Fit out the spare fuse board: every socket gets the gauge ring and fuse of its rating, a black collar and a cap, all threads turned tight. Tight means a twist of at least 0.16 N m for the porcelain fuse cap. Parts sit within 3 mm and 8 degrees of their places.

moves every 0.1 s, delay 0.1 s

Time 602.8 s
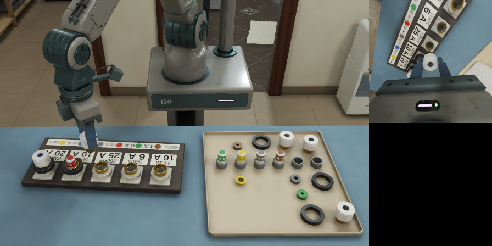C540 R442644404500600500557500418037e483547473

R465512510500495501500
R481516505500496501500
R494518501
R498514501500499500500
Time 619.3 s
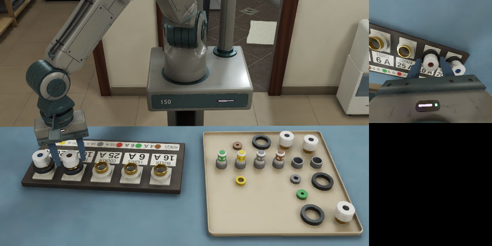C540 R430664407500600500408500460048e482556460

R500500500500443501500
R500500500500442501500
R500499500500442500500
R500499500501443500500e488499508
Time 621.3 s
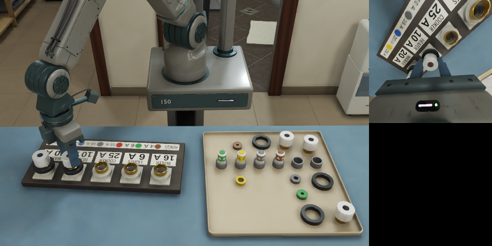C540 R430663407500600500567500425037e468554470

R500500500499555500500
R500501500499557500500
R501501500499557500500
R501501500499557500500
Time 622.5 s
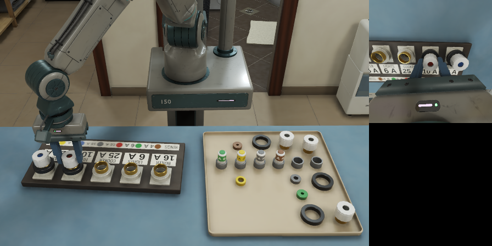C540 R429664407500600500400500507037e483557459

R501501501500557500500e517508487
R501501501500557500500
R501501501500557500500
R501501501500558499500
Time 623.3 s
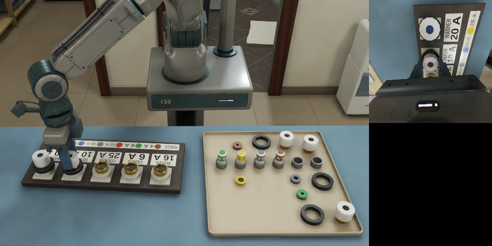C540 R429664407500600500511500599037e495564449

R501501500499557500500
R501501500499557500500
R501501500499557500500e514517487
R501501500499557500500
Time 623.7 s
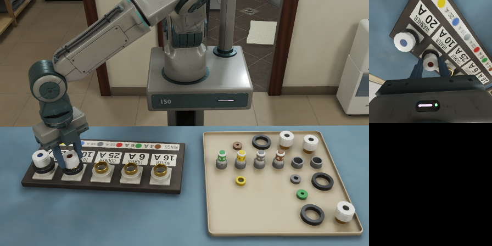C540 R429664407500600500579500561037e501569445

R501501500500557500500
R500501500500558500500
R500501500500558500500e511518489
R500501500499556500500
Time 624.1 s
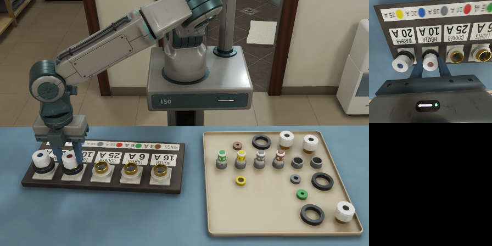C540 R429664407500600500599500485037e506576440

R501501500499546500500
R501501500500536500500
R501501500500531500500e505511494
R501501500500529500500
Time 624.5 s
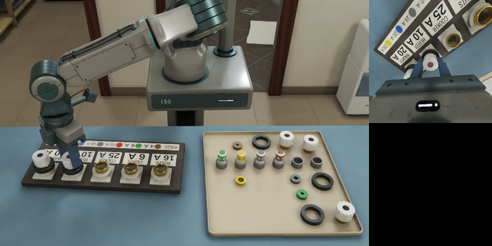C540 R429664407500600500572500431037e509581437

R501501500500519500500
hold
hold
hold
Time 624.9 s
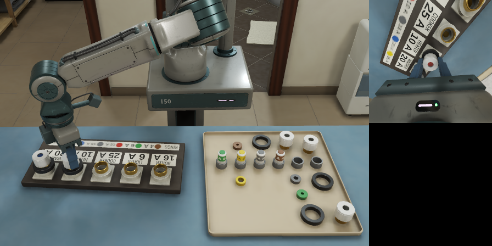C540 R429664407500600500557500418037e510584435

R501501500500501499511
hold
hold
R499500501500501500500
R499495501
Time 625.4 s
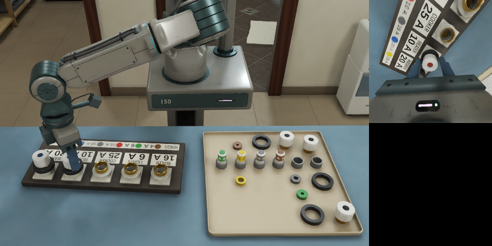C540 R430665407500600500556500417048e510584435

R500486501
R506478500500498500491
R516475499500495500500
R530479498500491500500e527487513
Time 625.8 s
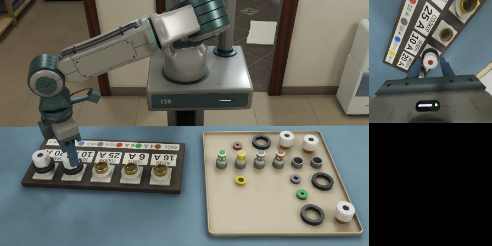C540 R430660408500600500556500417040e511581437

R545486498500487500500e538487516
R554493497500484500500e543487520
R558497497500484500500e543488522
R557499497501484500500
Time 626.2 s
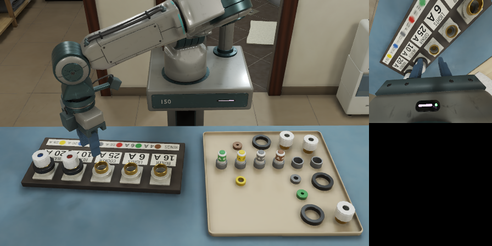C540 R446653407500600500569500428039e524576444

R558500497501484500500
R557500497500483500500
R557500497500483499500
R557500497500484499500
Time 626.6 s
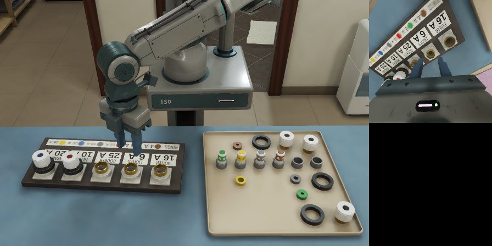C540 R470653406500600500584500445039e540571454

R557500496500484500500e530497526
R558500497500484500500e529499526
R558500497501483500500e526499526
R557500497500483500500e522499526
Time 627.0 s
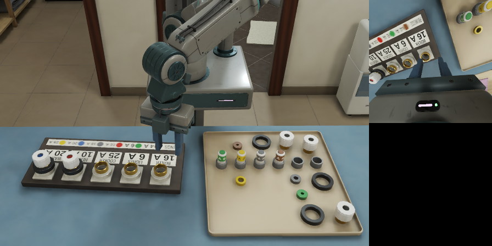C540 R493653405500600500594500466039e553570465

R557500496500484499500e520500524
R558502497500484499500
R557505497500484500500
R552511497500485500500
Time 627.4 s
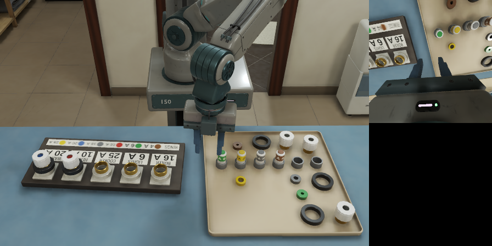C540 R517653404500600500599500489039e561569475

R542519497500489500500
R527522497500493499500
R513520499
R503513500
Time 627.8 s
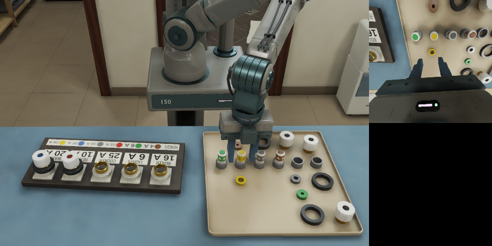C540 R534660403500600500600500506039e567573480

R499507500500500500500
hold
hold
hold
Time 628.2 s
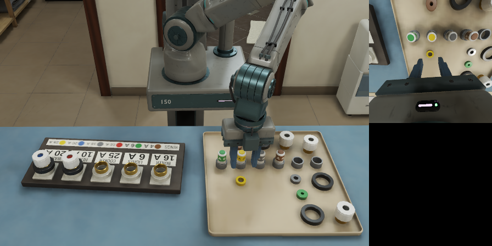C540 R535664403500600500600500506039e567574479

R499508499
R499517498
R499526499e506514491
R499529499
R499525500
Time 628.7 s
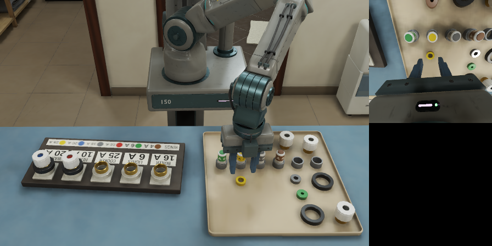C540 R535670402500600500600500506039e568577476

R500517500
R500508500
hold
hold
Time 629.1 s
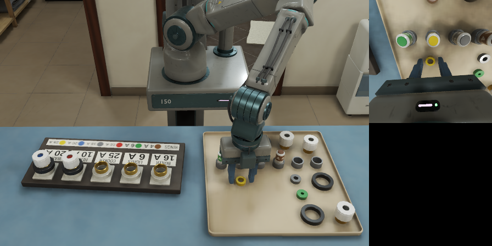C540 R535677402500600500600500506039e569581474

R500499500500500500461
hold
hold
hold
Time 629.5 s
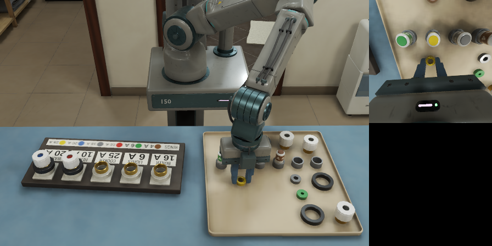C540 R535677402500600500600500506024e569581474

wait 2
R500491501
R499480501
R497466501500497500500
R494456500500495500500e491480512
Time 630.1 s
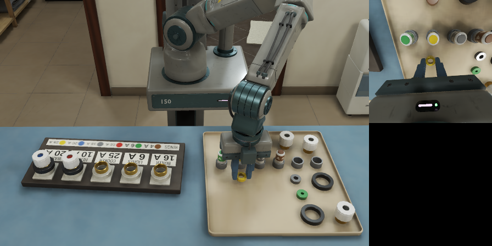C540 R534672402500600500600500507024e569579475

R485451500500492500500e486476511
R474453502500489500500e481475506
R461463502500488500500
R452475503500488500500
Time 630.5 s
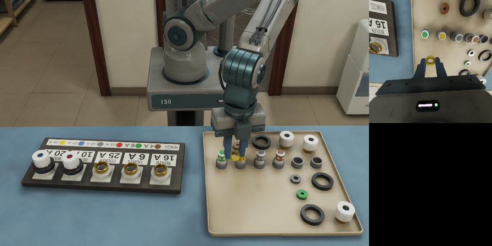C540 R529655402500600500599500517024e563569479

R446487503500488500500
R444495503500488500500
R443499503500488500500
R443500503500488501500e472494480
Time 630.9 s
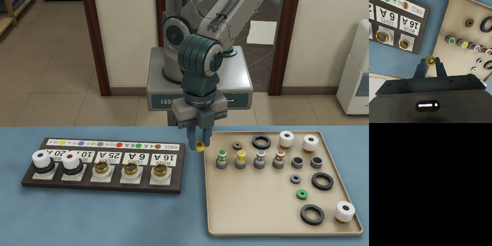C540 R505648404501600500593499536024e551561475

R443500503500488501500e471496480
R443500503500488501500e469497480
R443500503500488500500e466497481
R443499503500488500500e465498481
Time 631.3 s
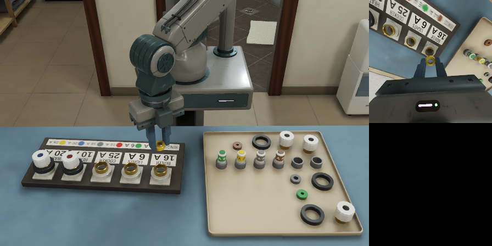C540 R482648404500600500586500551024e539559467

R443500503500487501500e464499481
R444501503500487501500e464501482
R447504503500488501500e465504483
R453507503500489500500e468506484
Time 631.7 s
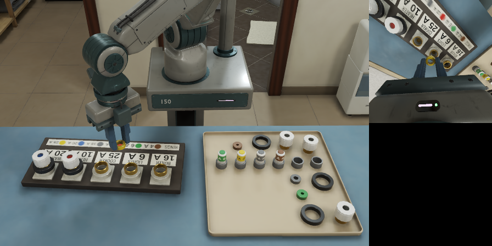C540 R459649405500600500575500566024e525559459

R468512502500490500500
R483516501500493500500
R495516500500496501500
R499513500
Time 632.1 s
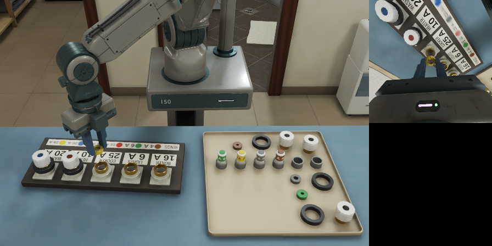C540 R448654406501600501567499575024e514561453

R500508500
hold
hold
hold
R501506500
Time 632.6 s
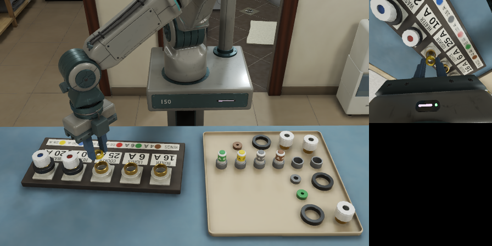C540 R448657406500600500566500575024e514562452

R501513500
R501517500
R501516500
R500513500499500500500
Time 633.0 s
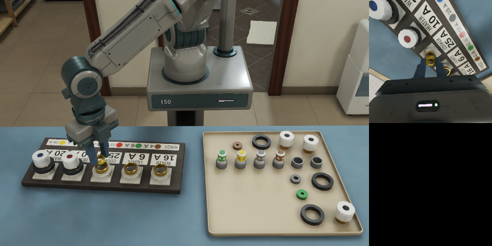C540 R448662406500600501566500575024e514564450

R500510500
R500507501
R500505500
R500503500
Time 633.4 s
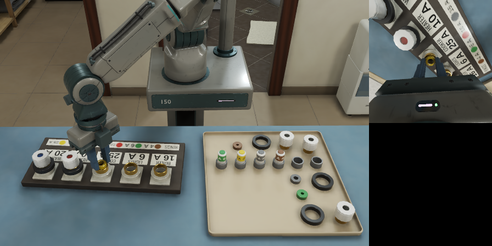C540 R448666406500600500566500575024e513565449

hold
hold
hold
R500500500500500500511
hold
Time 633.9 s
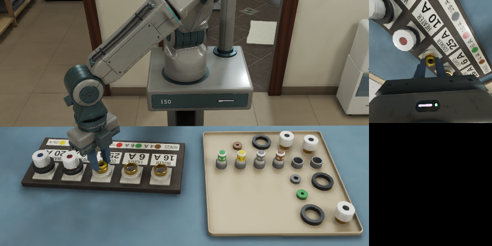C540 R448666406500600500566500575024e513566449

hold
hold
R501495500500499500500
R503486501500496500500
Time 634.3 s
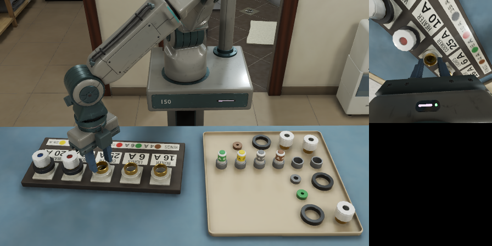C540 R448666406500600500566500575035e513566449

R513478502500492500500
R528474504500489500500
R543478505500487500500e526480527
R552485505500486500500
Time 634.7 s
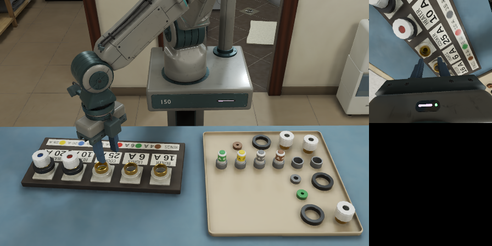C540 R456658407500600499557500582035e516560455

R556494506501486500500
R558498506501486500500
R558500507500486499500
R558500506500486499500
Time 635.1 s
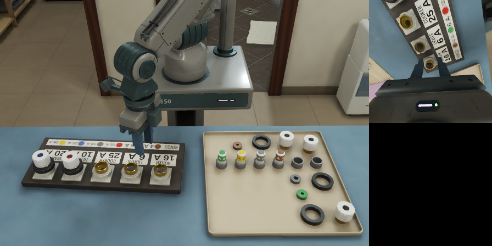C540 R478655410500600500539500592035e527553467

R558500507500487500500e521493527
R558500506501487500500e521495526
R558500506500486500500e518496524
R557500506500486499500
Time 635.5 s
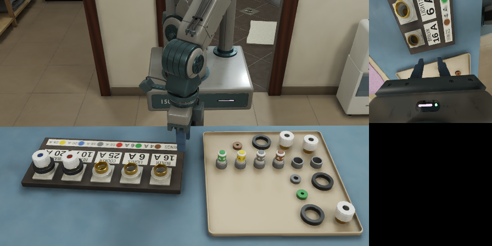C540 R502655413500600500521500598035e536550478

R558501507500486499500
R558503507500486500500
R554508506500488500500
R546514505500491500500
